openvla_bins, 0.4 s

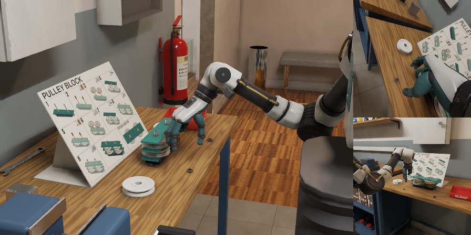R 31 76 1452, -1 94 33, -91 13 -39, 71, tips 15 5 124, 23 92 125, 6 91 125, -10 40 66, -21 39 60. Base. Camera 1485, 0 -95 -33

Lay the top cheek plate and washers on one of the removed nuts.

110 97 148 128 170 142 179 128 128 128 128 125 128 128 125 128 128 128 128 128 128 128 128 128 128
